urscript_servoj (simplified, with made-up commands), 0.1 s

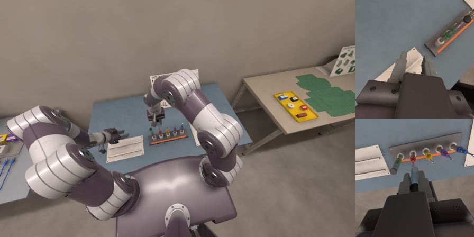R joints -30 25 31 87 0 38 30, 416 19 239, 0 -1 -100, 0 -100 1, 18. L joints 34 25 49 95 -96 -42 17, 421 250 179, 43 -52 -74, -76 -65 1, 34. Torso joints 856. Base. Camera 10 -13 890, 53 -12 -84, -23 -97 0
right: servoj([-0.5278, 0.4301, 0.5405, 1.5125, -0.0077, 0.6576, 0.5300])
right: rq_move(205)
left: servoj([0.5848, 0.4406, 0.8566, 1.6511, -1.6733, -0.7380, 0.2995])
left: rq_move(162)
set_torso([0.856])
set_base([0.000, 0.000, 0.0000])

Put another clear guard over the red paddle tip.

right: servoj([-0.5397, 0.4430, 0.5452, 1.5064, 0.0029, 0.6437, 0.5334])
right: rq_move(254)
left: servoj([0.5842, 0.4397, 0.8574, 1.6518, -1.6723, -0.7383, 0.2985])
set_base([0.000, 0.000, -0.0001])
